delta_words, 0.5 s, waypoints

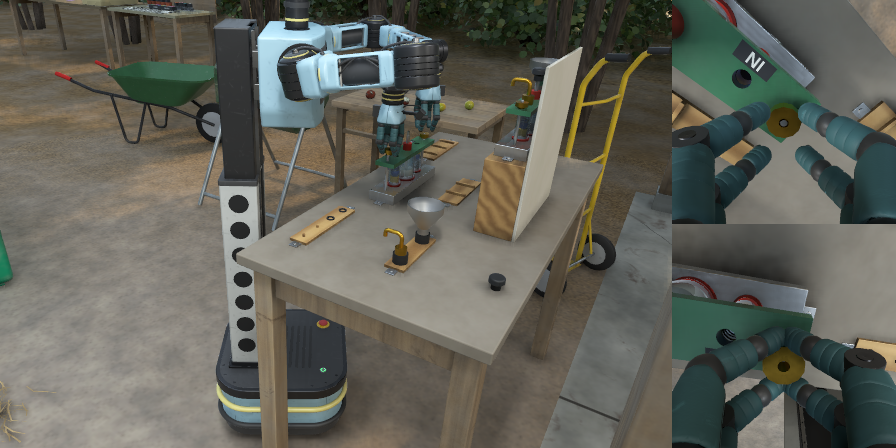R 162 492 1415, 1 100 0, -39 0 -92, 0, tips 19 -5 129, 19 6 129, -19 4 128, -19 -4 129. L 289 476 1618, 0 100 0, -14 0 99, 19, tips 18 17 131, 19 -17 131, -19 -17 131, -19 17 131. Base. Camera 1481, 1 46 89, 100 -3 0

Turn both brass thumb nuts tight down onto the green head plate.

R down 10 tipaway 0t499504499i500491496m500492497r500508497 L right 1 close 1t500500500i500500500m500500500r500501500 B500500500
